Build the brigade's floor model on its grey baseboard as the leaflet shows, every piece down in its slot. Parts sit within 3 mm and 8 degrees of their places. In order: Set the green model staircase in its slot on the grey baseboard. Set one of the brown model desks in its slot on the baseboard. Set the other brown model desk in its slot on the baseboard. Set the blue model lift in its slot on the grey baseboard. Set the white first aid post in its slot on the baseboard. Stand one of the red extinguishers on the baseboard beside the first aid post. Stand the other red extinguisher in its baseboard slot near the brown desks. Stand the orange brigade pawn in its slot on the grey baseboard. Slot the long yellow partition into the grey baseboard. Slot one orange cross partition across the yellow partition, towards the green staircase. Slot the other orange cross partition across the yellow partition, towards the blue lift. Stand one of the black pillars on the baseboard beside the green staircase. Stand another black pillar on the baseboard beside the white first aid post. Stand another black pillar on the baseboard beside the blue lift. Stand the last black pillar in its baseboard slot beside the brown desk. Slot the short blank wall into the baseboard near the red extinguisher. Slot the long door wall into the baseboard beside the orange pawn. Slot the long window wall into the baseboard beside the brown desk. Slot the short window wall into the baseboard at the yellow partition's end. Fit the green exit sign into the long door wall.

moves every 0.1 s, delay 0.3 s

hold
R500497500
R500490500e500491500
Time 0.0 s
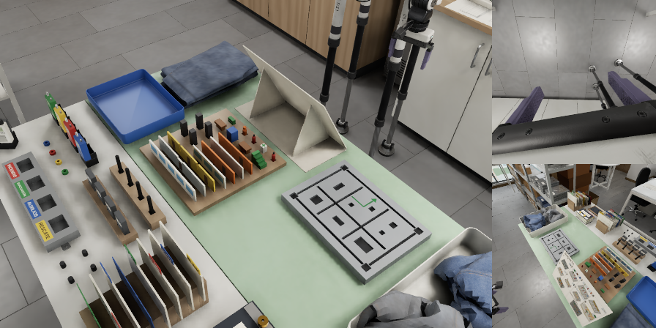C546 R640725597500600501422500563110e698679664

R500482500e500482500
R500478500e500477500
R500482500e500480500
R500489500e500487500
hold
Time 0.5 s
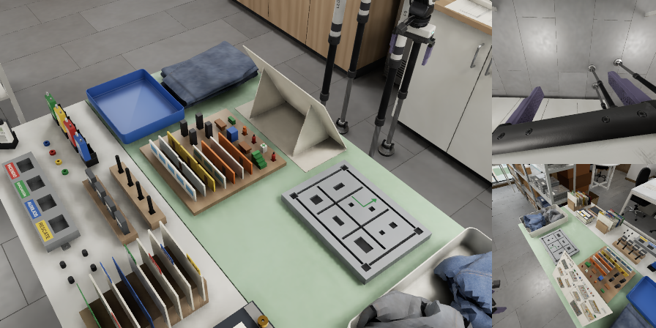C546 R640720597500600501422500563110e698676664

hold
R498499500
R487495499499501501500
R474491499498503502500
R460487498496505504500
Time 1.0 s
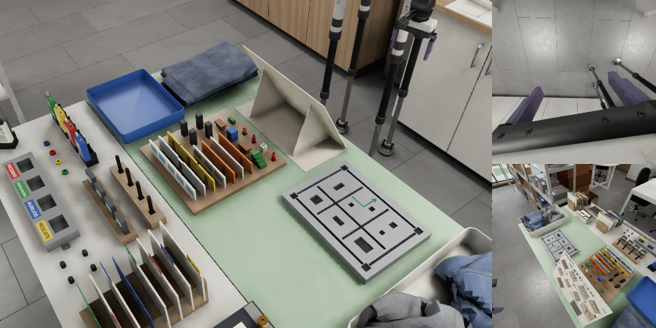C546 R640716598500600501422500563110e698670664

R450484497495506506500e488495479
R445482497494507507500e485493477
R444482497493507507500e483493476
R443482497493507507500e482494475
R444481497494507507500e480494474
